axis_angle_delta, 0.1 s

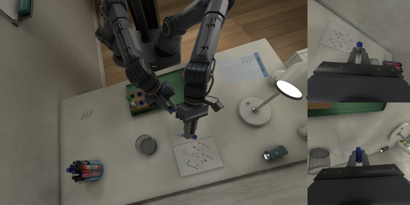R 563 202 130, 36 48 -80, -42 85 33, 16. L 671 267 166, 72 -10 -68, 41 -74 54, 15. Base. Camera 776 246 774, -35 -18 -92, -6 98 -17

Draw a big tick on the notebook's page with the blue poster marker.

right position: -0.8 1.0 -1.8; rotation: -0.63 -0.65 0.42 8.3; gripper: 0.0
left position: 1.0 0.0 -1.1; rotation: 0.66 -0.54 -0.52 8.7; gripper: 0.0
base: 0.0 0.0 0.0
